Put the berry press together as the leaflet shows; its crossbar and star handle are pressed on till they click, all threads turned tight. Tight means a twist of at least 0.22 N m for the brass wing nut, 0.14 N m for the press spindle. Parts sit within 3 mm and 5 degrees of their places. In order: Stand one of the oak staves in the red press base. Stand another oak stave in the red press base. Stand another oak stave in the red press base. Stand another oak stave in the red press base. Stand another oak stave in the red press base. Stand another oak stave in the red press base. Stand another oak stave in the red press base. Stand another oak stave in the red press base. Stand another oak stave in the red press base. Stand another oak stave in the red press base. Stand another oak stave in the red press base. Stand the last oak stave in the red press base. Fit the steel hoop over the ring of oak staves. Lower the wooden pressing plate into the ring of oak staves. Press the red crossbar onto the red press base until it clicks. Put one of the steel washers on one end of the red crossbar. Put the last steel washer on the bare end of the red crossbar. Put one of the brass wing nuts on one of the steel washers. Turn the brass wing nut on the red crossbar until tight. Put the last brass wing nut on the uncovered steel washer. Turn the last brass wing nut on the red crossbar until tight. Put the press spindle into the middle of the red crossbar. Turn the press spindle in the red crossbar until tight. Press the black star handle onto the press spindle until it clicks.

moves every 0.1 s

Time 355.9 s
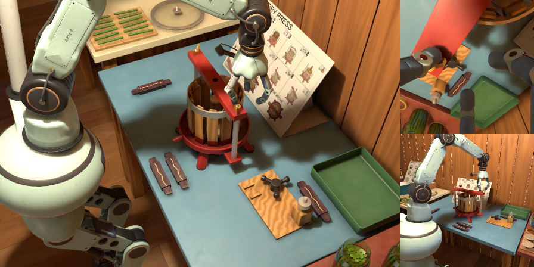C547 R531716486499600500585501552054t500462648i528517646m471517647e450620485

Rt500507499
hold
Rt500506499
R502500499500499499500
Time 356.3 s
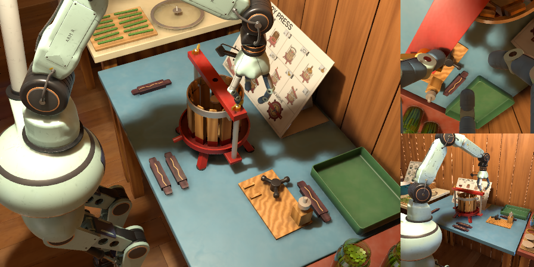C547 R532716486499600500584501554051t500466647i528517646m471517647e451621485

R505500496500493499500t500504499
R507500493500487500500
R506500490500485500500
R502501489500485500500
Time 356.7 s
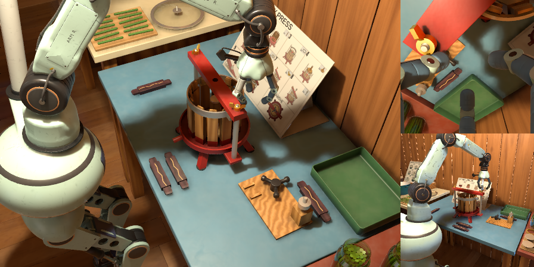C547 R534716484500600500575500567048t500471646i528517646m471517647e452622484

R497501489500484500500t500498500
R492501490500484500500t500497500
R487501493500484500500t500495501
R484501496500487500500t500494501
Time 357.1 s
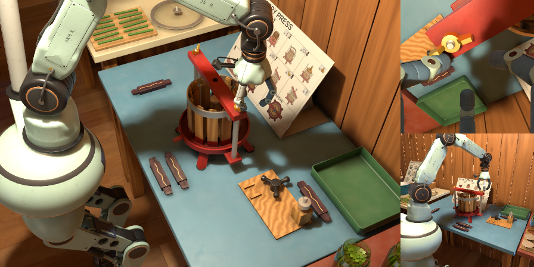C547 R531716480500600500556500583047t500472645i528517646m471517647e450620483

R488500497500502500500t500493501
R493500497500519500500t500494501
R498500496500533500500t500495501
R500500495500542500500
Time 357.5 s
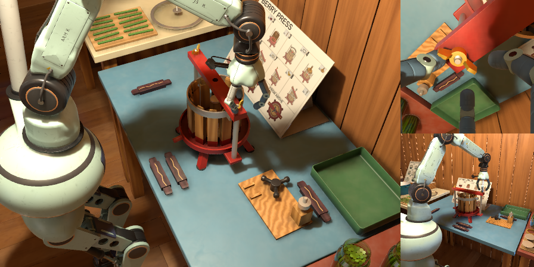C547 R528716479500600500569500573051t500467646i528517646m471517647e447618483

R501500494500545500500t500497501
R500500494500546500500t500498501
R498500494501547500500t500499501
R497500495501546500500
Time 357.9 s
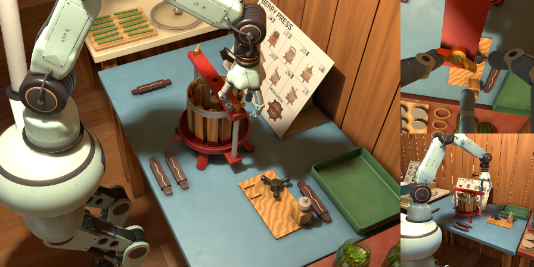C547 R528716475500600500600500505052t500465647i528517646m471517647e447619482

R496500496500547500500t500500501
R496500497500547500500
R496500499500547500500
R497500501500544500500t500501500
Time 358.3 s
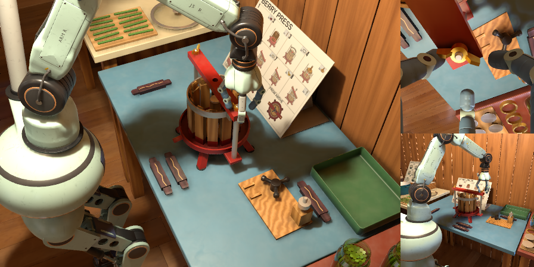C547 R525716472500600500580500440051t500466648i528517646m471517647e446618481

R500500503500529499500
hold
Rt500500499
hold
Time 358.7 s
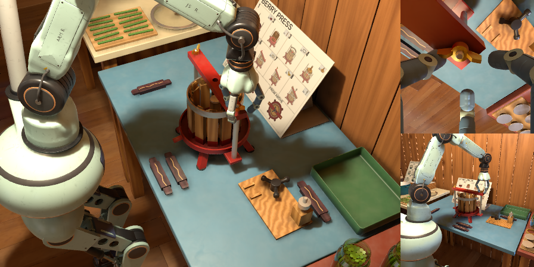C547 R524716472500600500563500423051t500467647i528517646m471517647e445617481

hold
hold
hold
R503500500
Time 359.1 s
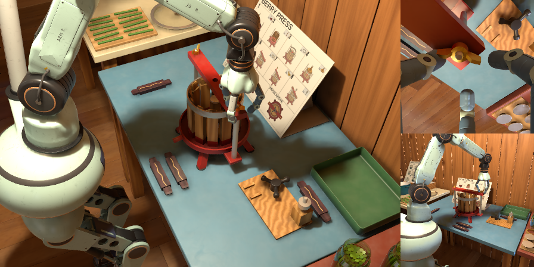C547 R524716472500600500564500423051t500466647i528517646m471517647e445617481

R501498497t500505499i495497499m506497499
R501492497t500511497i488492496m513492496
R503487497500499500500t500517494i480488492m520488491
R512494489500489500500t500498501i503502501m497502501
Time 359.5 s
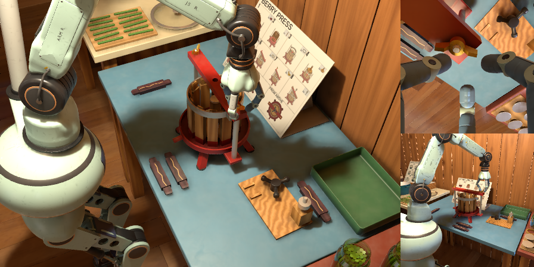C547 R524713470500600500564499423029t500476644i518511643m482511643e444617481

R522507480500477500500
R530520474500470500500
R532528473500469500500
R532532472500468500500
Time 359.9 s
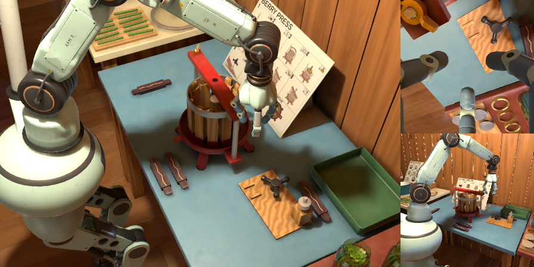C547 R536720460500600500589500454046t500469647i526516646m473516646e456624476

R531532472500468500500t500499500m499500500
R532532472499468499500
R532532473499468499500
R532533473500467499500
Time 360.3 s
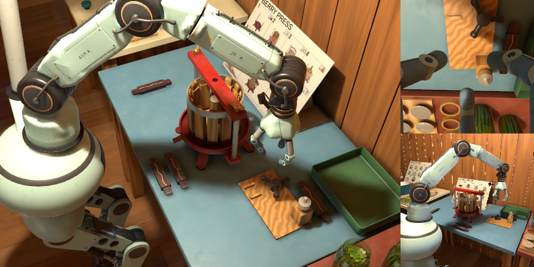C547 R550734448499600500600501501048t500468647i527516646m473516647e471639468

R531533472500468499500
R532532472499468499500
R531532474499469499500
R527531477500473499500
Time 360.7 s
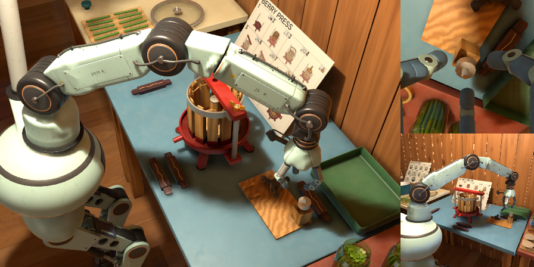C547 R563749436499600500588501548048t500468647i527516646m472516647e484660460

R522527481500479499500
R512515489499488498500
R504505497
hold
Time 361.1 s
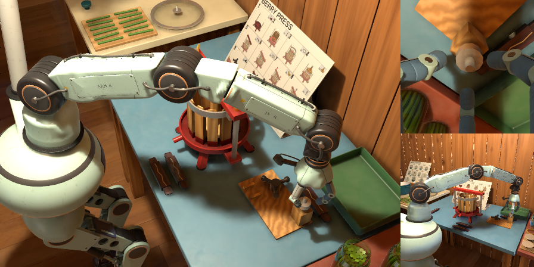C547 R569756431500600500576500565048t500468647i527516646m472516647e488672456

R500500500500500500500
hold
hold
R500508501
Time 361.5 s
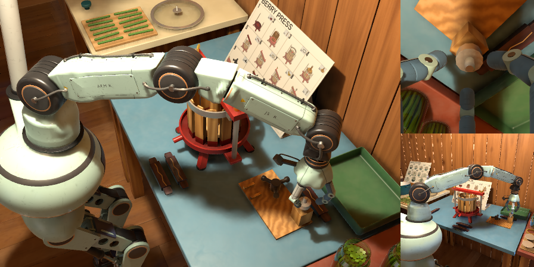C547 R569756431500600500576500565048t500468647i527516646m472516647e488672456

R499517501
R499518501
R500513501
R500507500
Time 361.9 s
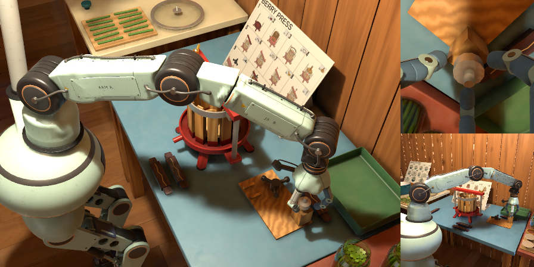C547 R569763431500600500576500565048t500468647i527516646m472516647e488675456

R500502500
hold
hold
Rt500505500i497497500m504498500
hold
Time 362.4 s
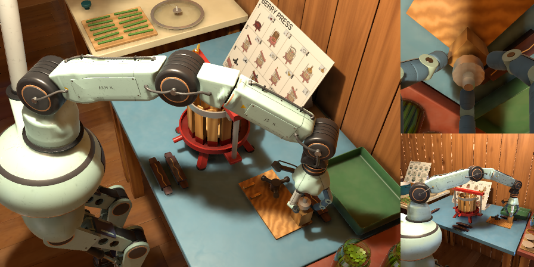C547 R569763431500600500576500565044t500470647i526515646m474515647e489675456

Rt500505500i497498500m504498500
Rt500505500i496498500m504498500
Rt500505500i496498500m504498500
Rt500505500m504498500
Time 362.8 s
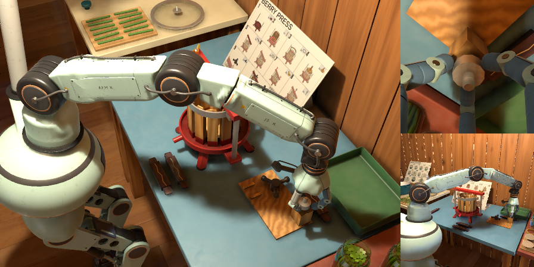C547 R569763431500600500576500565035t500476647i523513646m478513647e489675456

Rt500505500i496498500m504497500
Rt500501500i501500500m504497500
Rt500503498i495497498m505497498
Rt500509495i488493494m512493493
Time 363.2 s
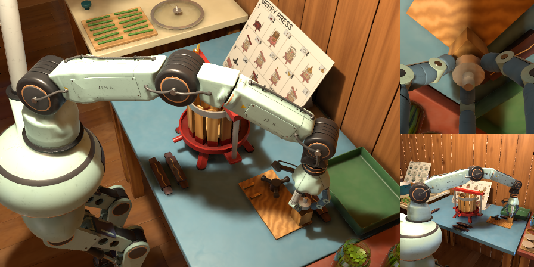C547 R569763431500600500576500565031t500478646i521512646m480512647e489675456

Rt500515493i482490491m517490490
Rt500511495i486492493m513492493
R500499500t500511496
R500496500i486492494m514492494
R500491500m514492493
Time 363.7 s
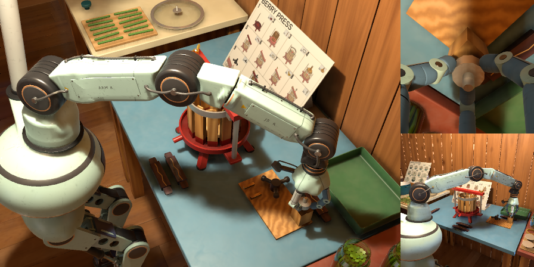C547 R569763431500600500576500565029t500479646i520511646m481511646e489675456

R500484500t500512495i485492493
R500478500m515491492
R500474500t500513494i483491492m516490491
R499473500t500514493i482490490m518489490
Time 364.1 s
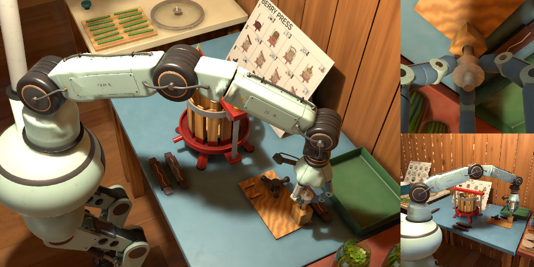C547 R569754431500600500576500565029t500479646i520512646m481511646e487671456

R500474500t500515493i481489490m519489490
R500478500
R500487500
hold
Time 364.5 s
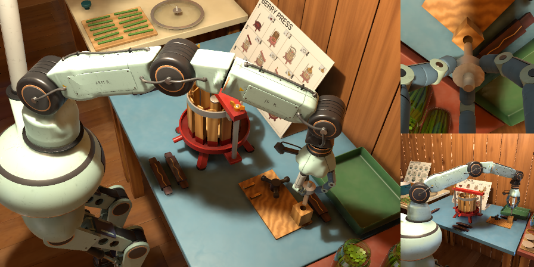C547 R569745432500600500576500565028t500479646i520511646m481511646e486668457

hold
hold
R500499500
R499497502
R495489513
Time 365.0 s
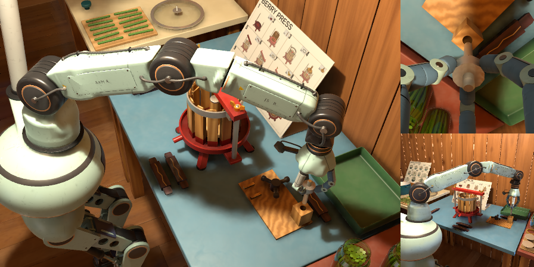C547 R568745432500600500576500565028t500479646i520511646m481511646e486667457

R490480527
R485474538
R482472543
R480472543
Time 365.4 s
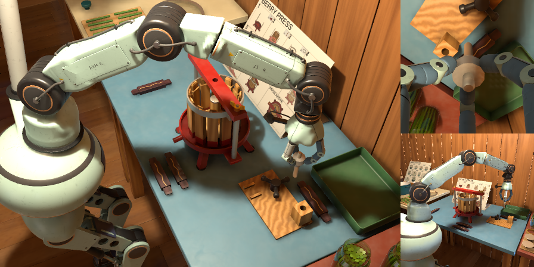C547 R562733449501600500576500565028t500479646i520511646m481511646e480651466

R479472542
R477472541
R475471541
R474471540
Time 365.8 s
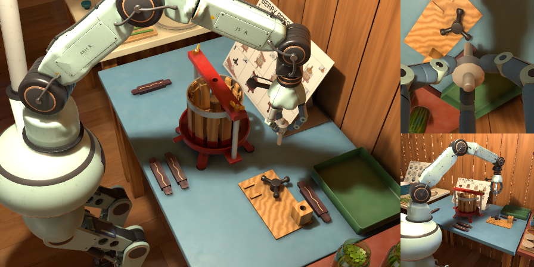C547 R553723465501600499576500565028t500479646i520511646m481511646e469635476

R473471538
R471471537
R470471536
R468471535
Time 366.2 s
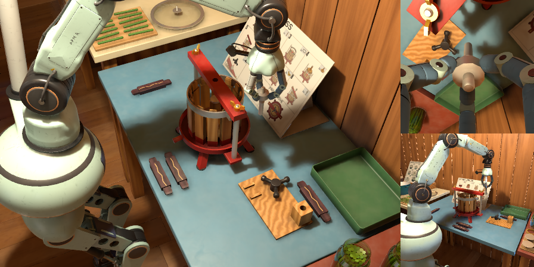C547 R538708483501600499576500565028t500479646i520511646m481511646e455624483

R467472534
R465473533
R463476533
R460483532
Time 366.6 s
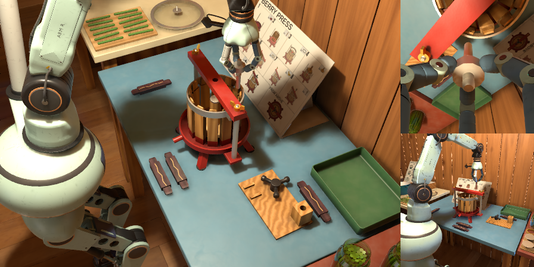C547 R522698498501600499576500565028t500479646i520511646m481511646e439615487

R459492530
R468501523
R478507516
R489506508
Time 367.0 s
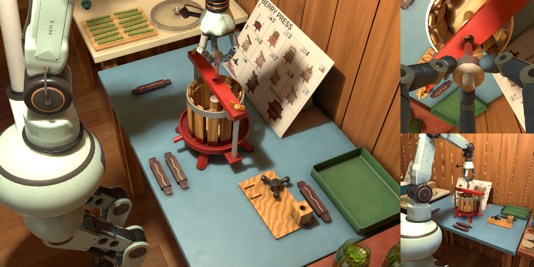C547 R509699507501600499576500565028t500479646i520511646m481511646e428611488

R497502502
hold
hold
R500502501500500501500
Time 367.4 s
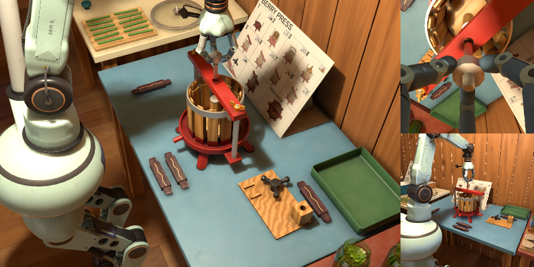C547 R509699507500600500576500565028t500479646i520511646m481511646e427611488

R500504501
R500505500
R500505500
R500507500
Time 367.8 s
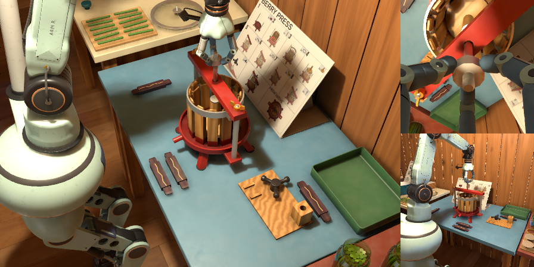C547 R509702507499600500576501565028t500479646i520511646m481511646e429611488

R500507500
R500504500
hold
hold
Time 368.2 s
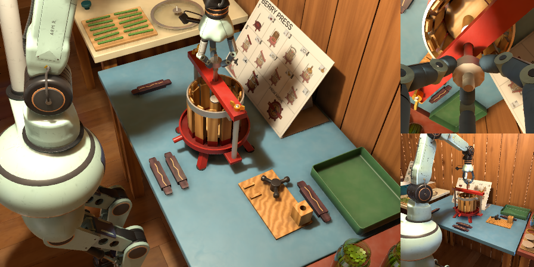C547 R509703507499600500576501565028t500479646i520511646m481511646e429611488

R500509500
R500517500
R500519500
R500516500
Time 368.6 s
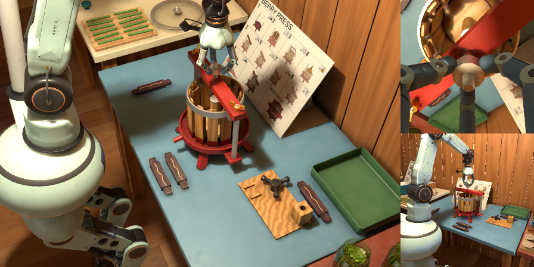C547 R509710507499600500576501565028t500479646i520511646m481511646e431612489

R500512500
R500508500
R500505500
R500503500
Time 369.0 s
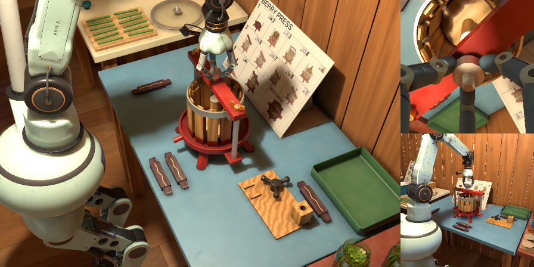C547 R509713507499600500576501565028t500479646i520511646m481511646e433612489

hold
hold
R500502500500525500500
R500502500500550500500
R501502500500559500500
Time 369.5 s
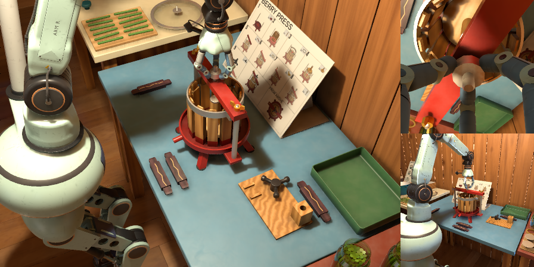C547 R509713508500600500594501533028t500479646i520511646m481511646e433612489

R501502500500560500500
R501502500500559500500
R501502500500560500500
R501502499500560500500
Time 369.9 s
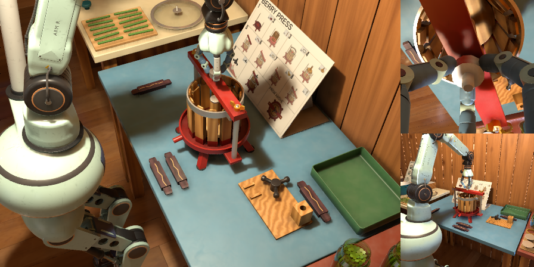C547 R509714508499600500585501447028t500479646i520511646m481511646e433612489

R501502499500560500500
R501502499500559500500
R501502499500559500500
R501502499499560500500
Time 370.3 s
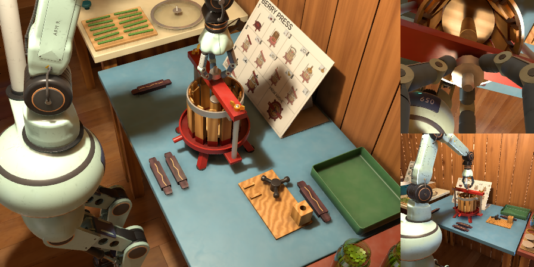C547 R509714508499600500512501401028t500479646i520510646m481511646e433612489

R501502499499560500500
R500502499500560500500
R500502498500556500500
R500502498500534501500
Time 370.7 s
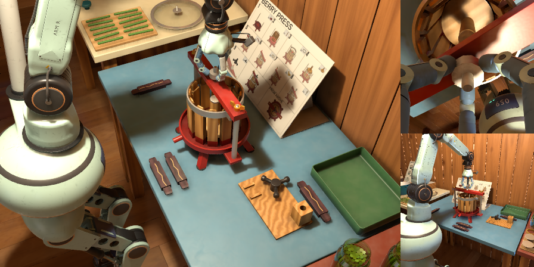C547 R509714508500600500431500428028t500479646i520510645m481511646e433612489

hold
R500502498499502500500
R500502499499501500500
hold
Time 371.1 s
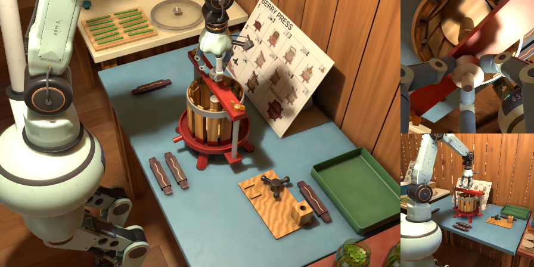C547 R509714508499600500424500435028t500479646i520511645m481511646e433613489

hold
Rt500511496i486493494m514492493
R500502498t500504499i495497498m505497498
R499502498t500499500i501500500m499500500
Rt500497500i503502500m498502500
Rt500496499i504503500m496503500
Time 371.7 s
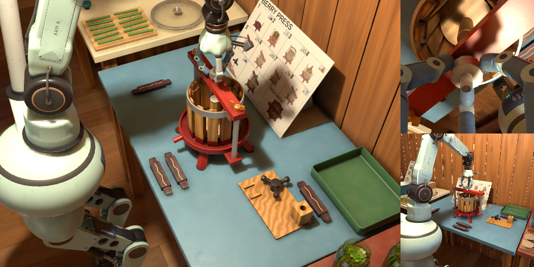C547 R509714508499600500424499435033t500475646i522511646m479512646e433613489

Rt500483500i516510501m485510500
Rt500480500i513508501
Rt500486500m489506500
Rt500496500
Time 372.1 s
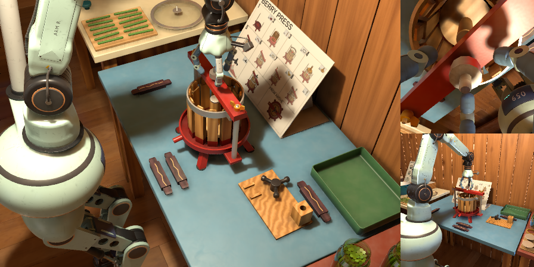C547 R509714507499600500424499436066t500457646i535519647m465520646e433613489

Rt500502500
hold
R499500499
R497499498
R495499496
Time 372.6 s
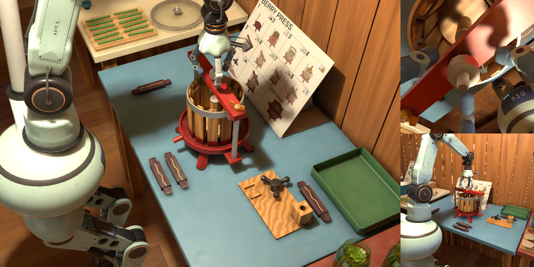C547 R508714507499600500424499435065t500460646i535520647m465520646e432612489

R494499495
R493499494500500499500
R493498492500498499500
R500499486500487500500
